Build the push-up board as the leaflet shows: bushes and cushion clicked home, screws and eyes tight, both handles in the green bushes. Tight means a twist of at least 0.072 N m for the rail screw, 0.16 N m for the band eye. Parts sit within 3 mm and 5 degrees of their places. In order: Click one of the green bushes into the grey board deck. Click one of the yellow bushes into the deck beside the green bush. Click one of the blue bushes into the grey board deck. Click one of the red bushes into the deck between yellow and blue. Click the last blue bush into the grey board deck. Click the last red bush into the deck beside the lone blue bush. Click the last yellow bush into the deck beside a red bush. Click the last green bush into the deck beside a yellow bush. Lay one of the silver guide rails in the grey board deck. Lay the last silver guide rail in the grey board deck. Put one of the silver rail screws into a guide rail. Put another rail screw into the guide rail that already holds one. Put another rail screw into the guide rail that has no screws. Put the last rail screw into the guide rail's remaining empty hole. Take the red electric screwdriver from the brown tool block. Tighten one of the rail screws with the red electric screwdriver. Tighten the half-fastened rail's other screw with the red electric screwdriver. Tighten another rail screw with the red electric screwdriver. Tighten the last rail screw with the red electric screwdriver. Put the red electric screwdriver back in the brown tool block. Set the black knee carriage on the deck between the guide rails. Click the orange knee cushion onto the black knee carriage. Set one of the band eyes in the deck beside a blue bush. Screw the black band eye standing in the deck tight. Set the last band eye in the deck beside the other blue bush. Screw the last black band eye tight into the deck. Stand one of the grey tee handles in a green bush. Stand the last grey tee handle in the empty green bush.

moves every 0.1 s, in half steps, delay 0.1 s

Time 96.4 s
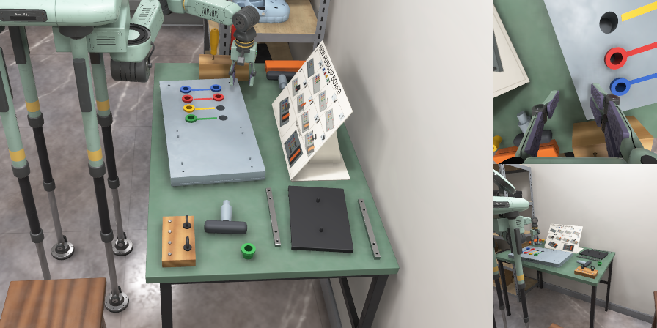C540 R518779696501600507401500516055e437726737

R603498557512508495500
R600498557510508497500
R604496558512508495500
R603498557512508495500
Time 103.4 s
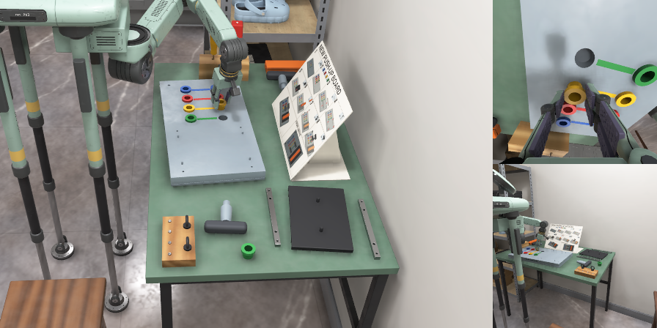C540 R497783667487595528409500459035e460710726

R500512500
R500522500
R500518500
hold
R500500500
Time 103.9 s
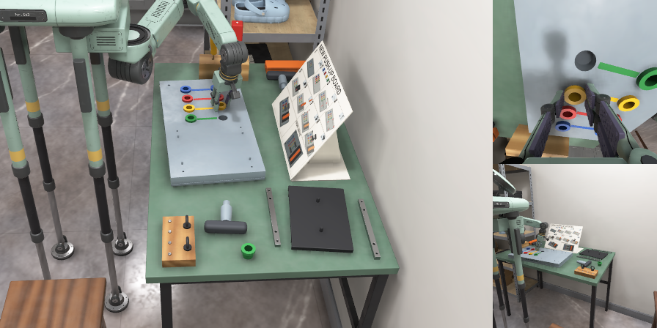C540 R497786667487595528409499459035e461712726

hold
R500500500500500500513
hold
R500498500
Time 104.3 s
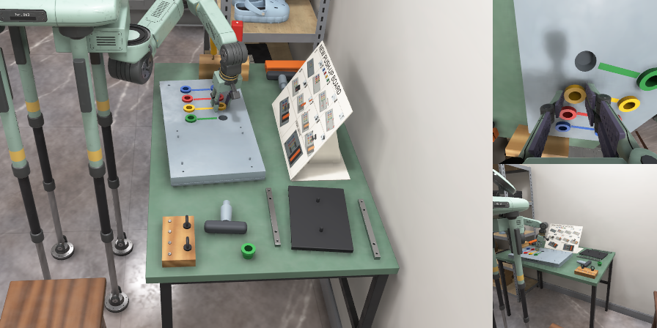C540 R497786667487595528409500459039e461712726

hold
R500498500499500498500
R498498501490500495500
R498498504479500491500
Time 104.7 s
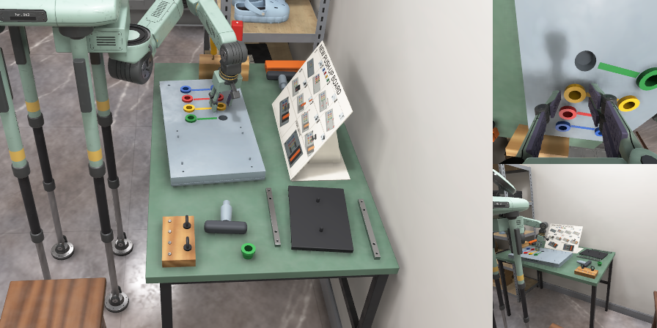C540 R497786666487595528409500459049e460712726

R498498504474500488500
R497498505473500486500
R498496504473500486500
R500496506474500488500
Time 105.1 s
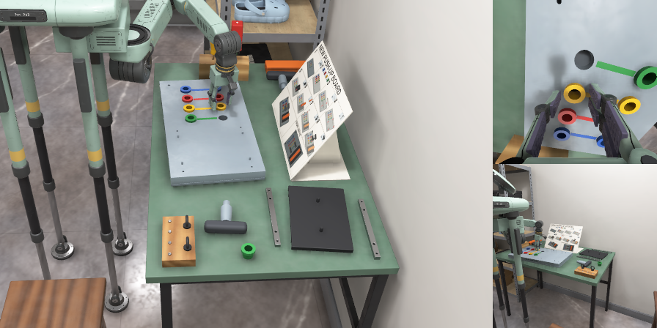C540 R497785667496599510409500459049e448718733

R500496503484500493500
hold
R500500500
hold
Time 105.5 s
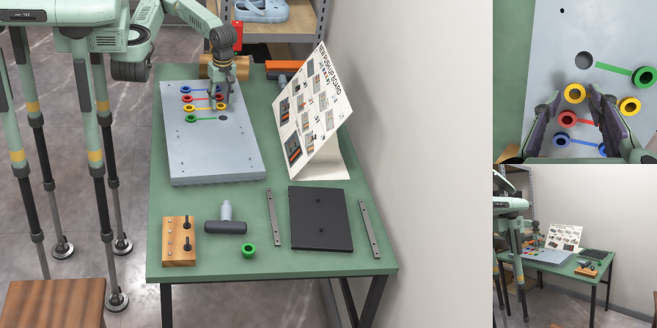C540 R497784668500600500409500459049e438724736

R498500501500500500472
hold
hold
hold
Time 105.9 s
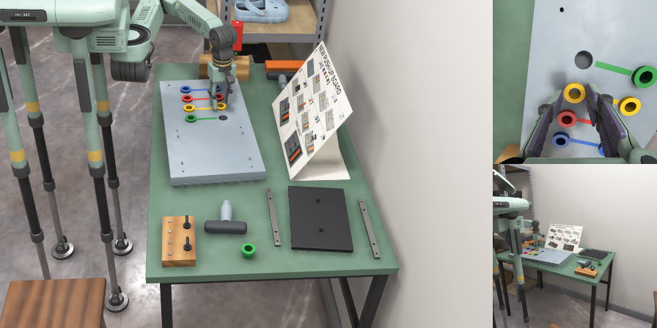C540 R497784668500600500409500459037e437724736

R500504500
R500510500
R500516500
R500520500
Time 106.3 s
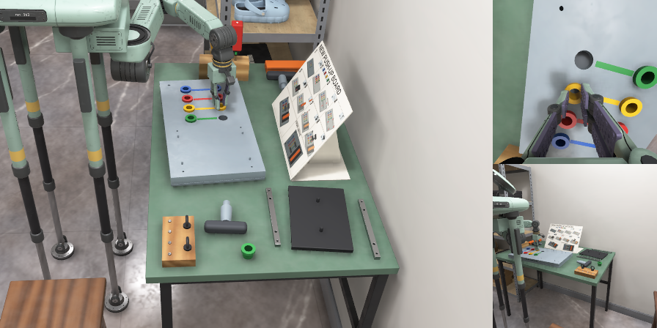C540 R497785668500600500409500459021e437724736

R500528500
R502530499
hold
hold
R500512500
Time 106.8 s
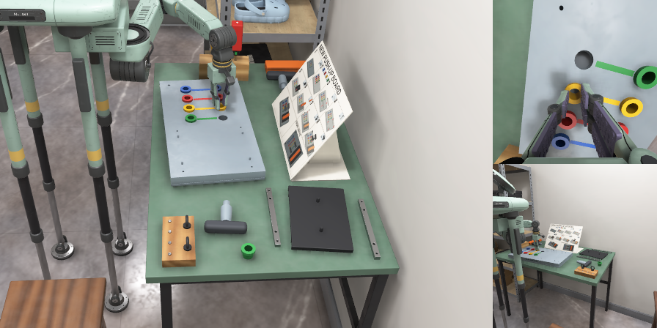C540 R497786668500600500409501459020e438725736

R500500500
R500496500
hold
hold
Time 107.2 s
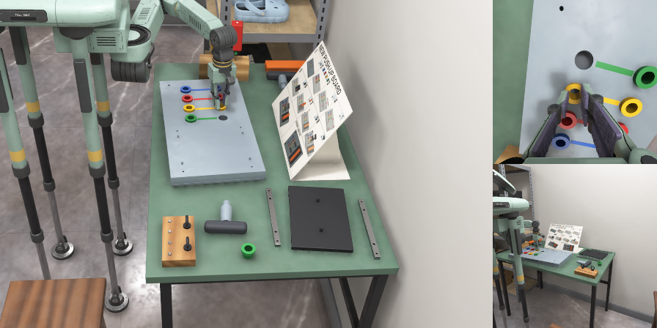C540 R497785668500600500409500459021e438724736

hold
R502498499500500500532
R502496499
R501498502
R501504502
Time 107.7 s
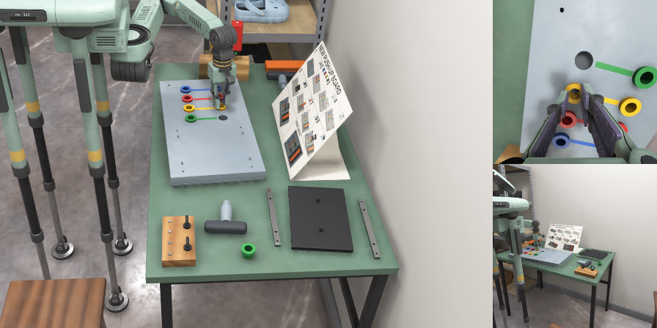C540 R497785668500600500409500459024e438724736

R500510500
R499514498
R499512498
hold
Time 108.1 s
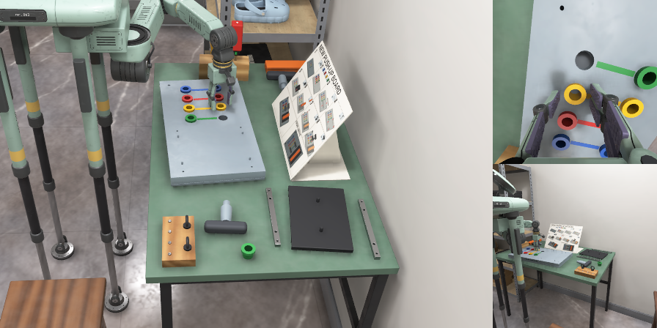C540 R497786668500600500409500459053e438725736

hold
hold
R501500502500500500474
hold
hold
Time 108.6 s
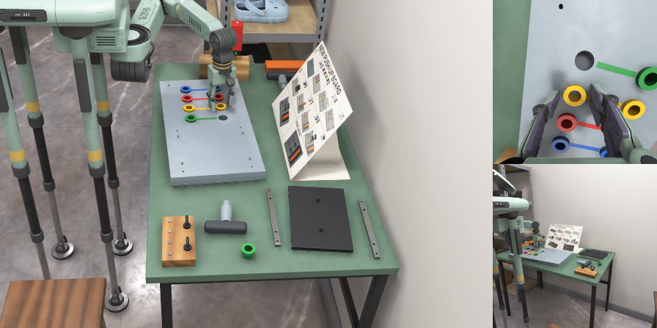C540 R497787668500600500409500459051e438725736

hold
hold
R500500500
hold
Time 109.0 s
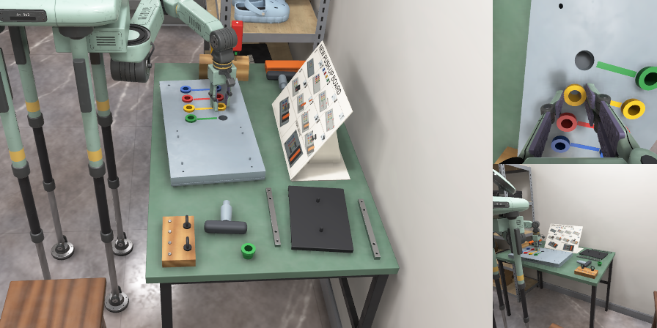C540 R497787668500600500409500459036e438725736

hold
R500498500
R500496500
R500494500
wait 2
R500494500500500500519
R500492500
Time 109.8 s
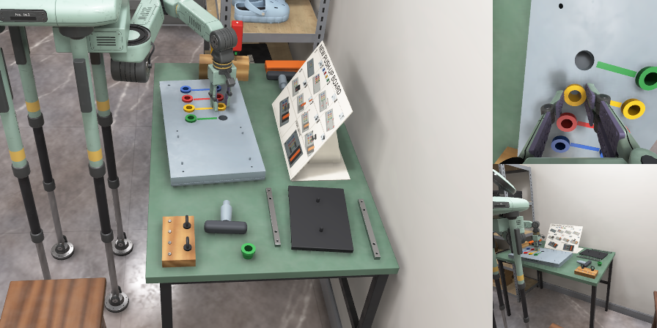C540 R497787668500600500409500459035e438725736

hold
R500496500
R500492500
R500484494
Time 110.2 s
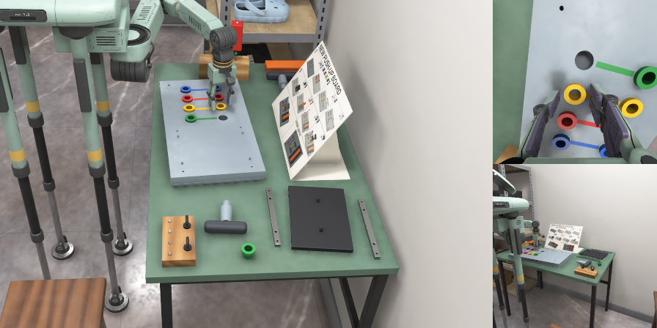C540 R497786668500600500409500459055e438724736

R504476468
R510470434
R515480406
R516492392
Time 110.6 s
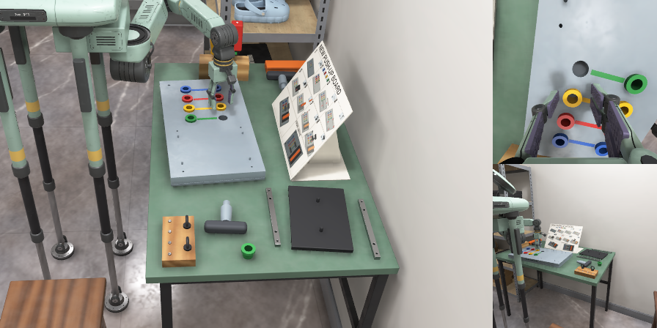C540 R498781662500600500409500459055e444721734

R515502385
R515502385
R517502384
R517502386
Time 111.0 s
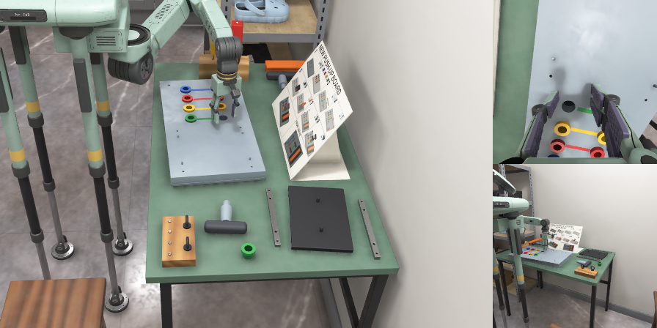C540 R501780639500600501409500459055e469714722

R517502386
R517502386
R517502384e585502399
R518502385e584532401
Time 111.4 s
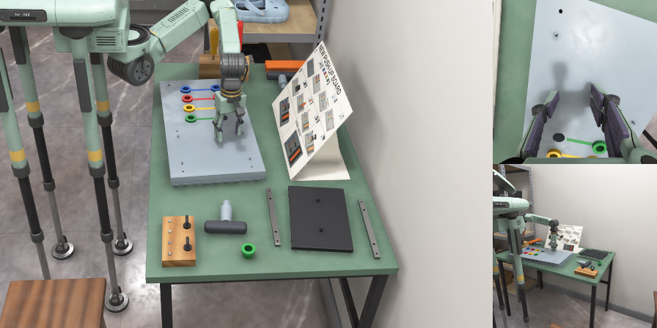C540 R504781615499600501409500459055e490709703

R518502385e575536397
R517502386e560522394
R517502386e546508390
R517502384e538506387
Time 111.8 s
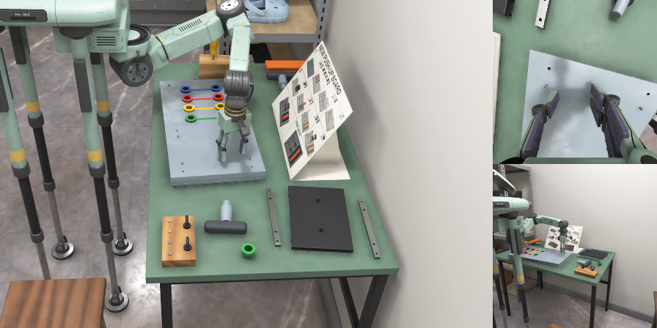C540 R508781592499600501409500459055e505714681

R518502388e526502391
R518502385
R517502386
R517502386
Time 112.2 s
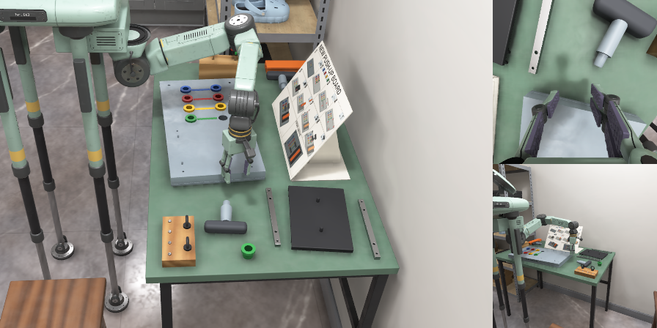C540 R511781568499600501409500459055e511715657

R518502385
R520502384
R519504387
R519502387
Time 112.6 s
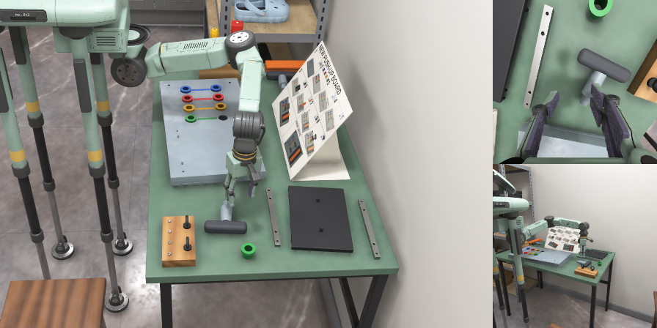C540 R514782544499600501409500459055e511718634

R519502387
R518504388
R517512399
R516520413
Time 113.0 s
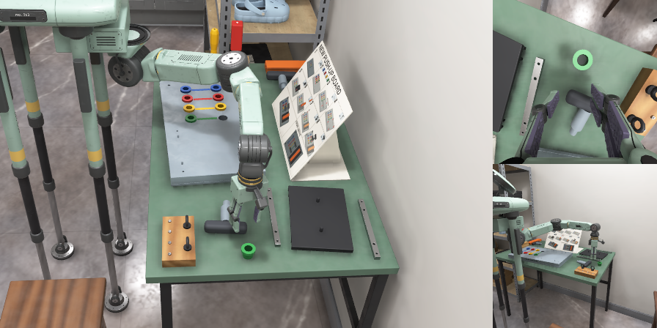C540 R518782520499600501409499459055e505722609

R512518446
R507510481
hold
hold
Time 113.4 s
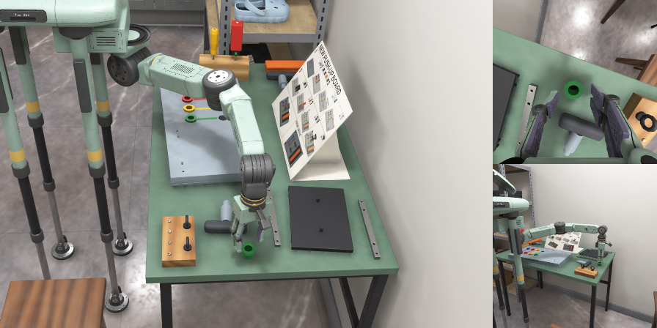C540 R519785508499600501409500459055e497726595

hold
hold
R500524500
R500544500499498498500
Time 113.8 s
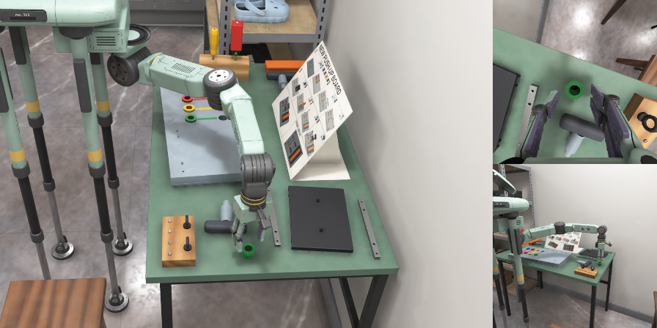C540 R520785508500600500409500459055e497726596

R500540500
R500514500
hold
hold
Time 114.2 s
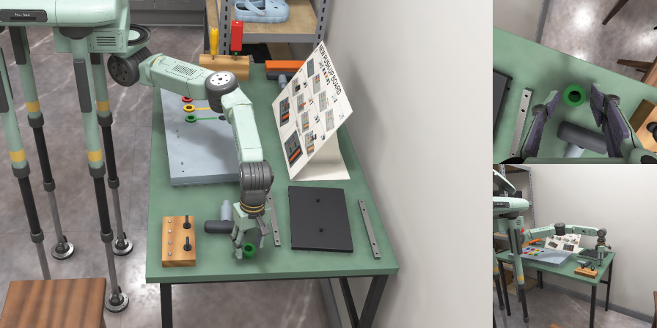C540 R519792508500600500409500458055e498729596

R501500502500500500470
hold
hold
hold
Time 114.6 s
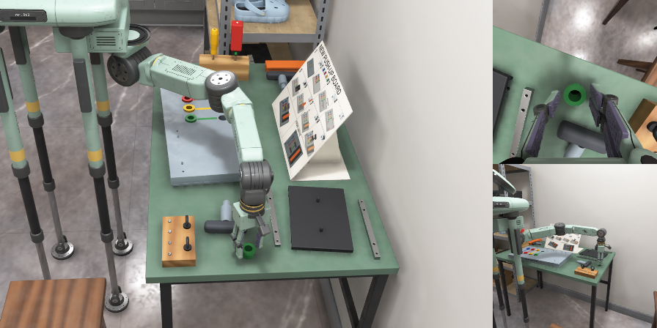C540 R520792509500600500409500458048e499729597

hold
hold
hold
hold
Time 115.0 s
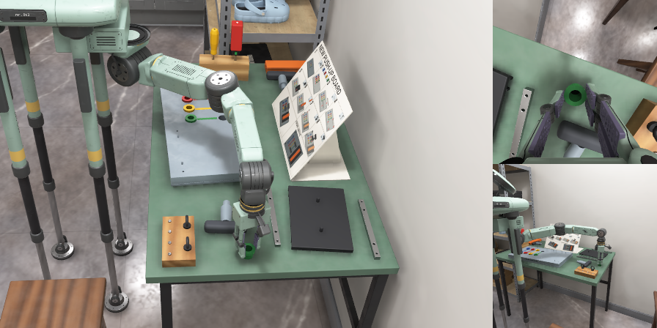C540 R520792509500600500409500458037e499729597

R498494501
R499466508
R498436523
R493436553
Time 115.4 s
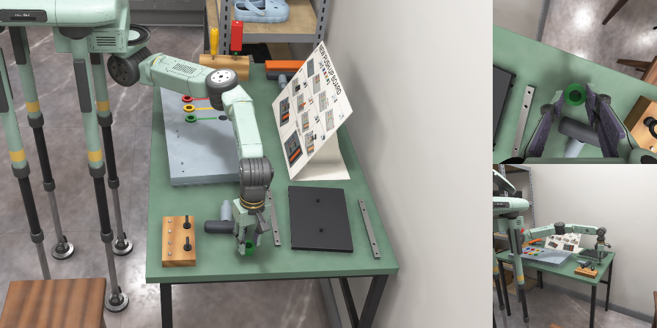C540 R519787510501600500409500458036e499728597

R487454587
R485478607
R485488612
R483494614
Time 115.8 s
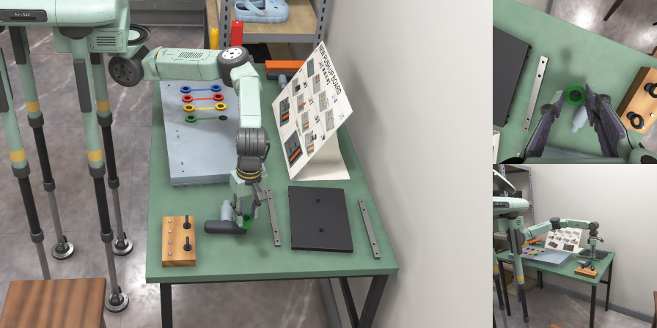C540 R517779528502600499409501458036e506719615

R485494612
R484494611
R483494614
R483494614
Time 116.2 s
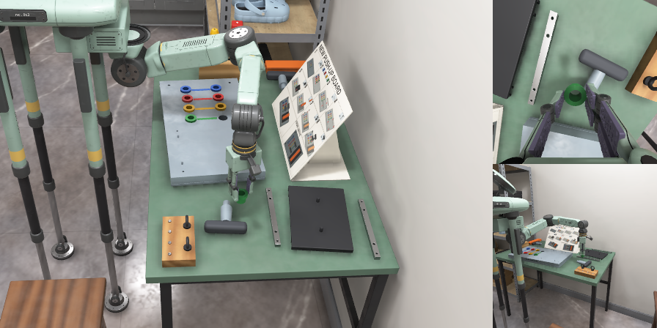C540 R514777551501600499409501458036e511715639

R485494615
R483494616
R483494614
R485494615
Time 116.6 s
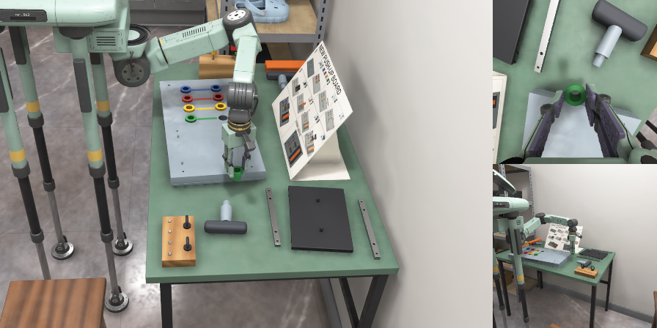C540 R510776574501600499409501458036e510712662

R485492615e466506612
R483494616e458510614
R483494614
R483494614
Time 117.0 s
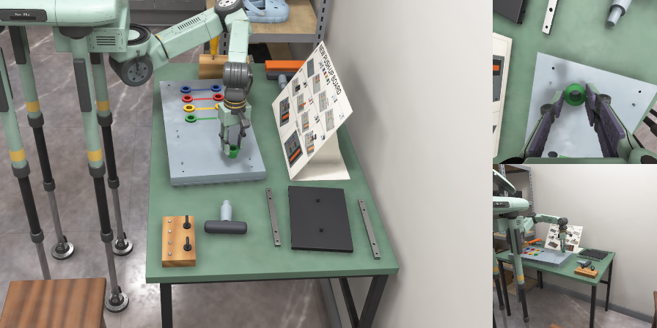C540 R507775597501600499409501458036e503712685

R485492612
R485494615
R485494615
R484494611
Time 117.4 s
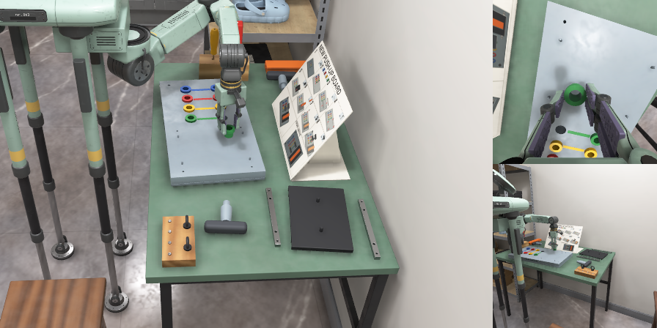C540 R504773621501600499409501458036e488714707

R483494614
R483502614
R485512609
R490532584
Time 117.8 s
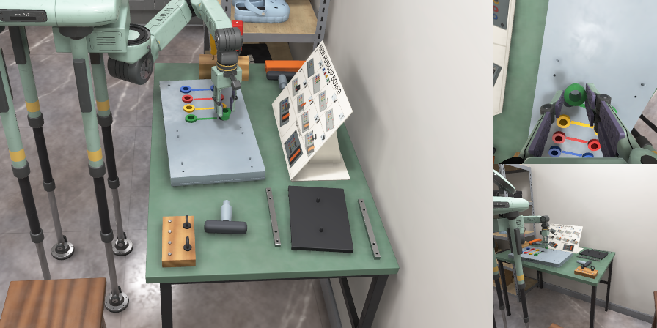C540 R500773644501600499409500458036e468719725

R494548552
R498540525
R501518507500500500500
R500504500
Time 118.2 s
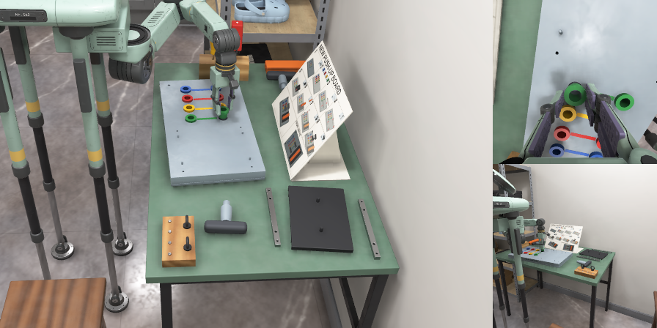C540 R499780653500600500409500458036e455727732

hold
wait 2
R500502500
R501506502
R501510502
